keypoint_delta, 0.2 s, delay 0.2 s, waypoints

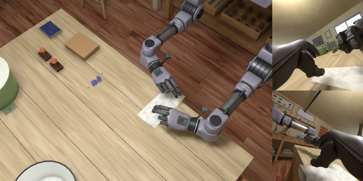R 143 1055 622, 53 58 -62, 5 -75 -66, 49, tips 15 15 125, 23 78 125, 5 79 125, -11 40 66, -27 37 59. L 67 1055 527, -67 59 44, 66 75 -1, 48, tips 15 -15 124, 23 -78 125, 5 -79 125, -11 -40 66, -27 -37 59. Base. Camera 1120, -3 86 52, 100 3 0

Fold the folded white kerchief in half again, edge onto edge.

R511509574473485451446468460t500500500i500500500m500499500r500500499l500500500 L586507564468481490483481474t500500500i500500500r500499499l500500500 B500500500
